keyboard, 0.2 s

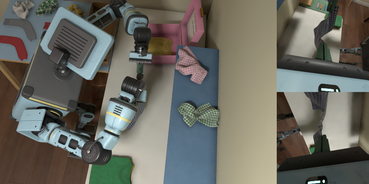R -23 1280 570, 6 99 9, 99 -5 -13, 2. L -4 1294 725, -7 69 -72, -99 1 10, 2. Base. Camera 2399, -1 90 44, 100 1 0

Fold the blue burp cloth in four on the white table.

R> x1 L> d2 r2 w5 i1 z4
